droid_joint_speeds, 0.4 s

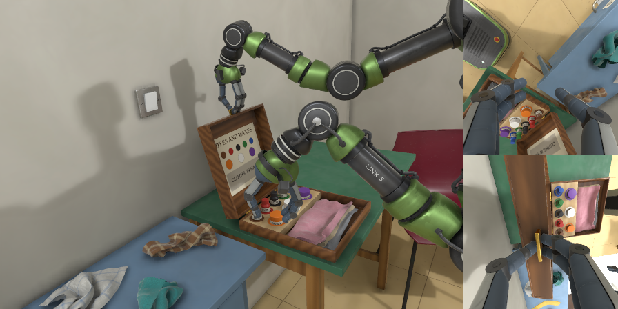R joints -20 60 63 -11 -91 -163, 741 2 1131, -12 0 -99, -99 0 12, 1, tips 0 -11 145, 12 7 146, -12 7 146. L joints 8 -11 143 -16 -86 -156, 421 296 981, 17 -1 -98, 80 59 13, 45, tips 0 31 146, 12 -30 147, -12 -30 147. Torso joints 624. Base. Camera 74 821 1357, 61 -72 -34, -78 -62 -10

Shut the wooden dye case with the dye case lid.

[-0.04, -0.21, 0.47, -0.06, -0.13, -0.02, 1.00, 0.000, 0.000, 0.000, 0.000, 0.000, 0.000, 0.000, 0.000, 0.000, 0.00, 0.00, 0.00, 0.00, 0.00, 0.00, 0.64, 0.000, 0.000, 0.000, 0.000, 0.000, 0.000, 0.000, 0.000, 0.000, 0.000, 0.000, 0.000, 0.000]
